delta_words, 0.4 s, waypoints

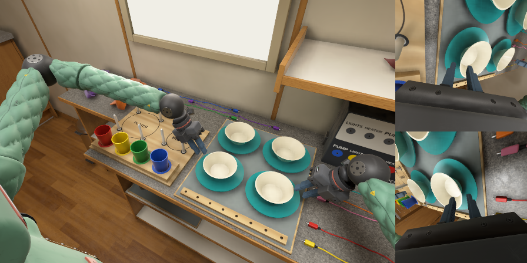R 322 662 401, -46 85 26, 74 53 -41, 26. L -7 662 584, 46 85 -25, 74 -53 -41, 26. Base. Camera 765, -2 69 72, 100 3 0

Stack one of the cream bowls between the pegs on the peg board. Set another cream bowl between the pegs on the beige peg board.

R left 18 down 31 away 9 L right 16 down 31 near 10 tipaway 0 B500500500
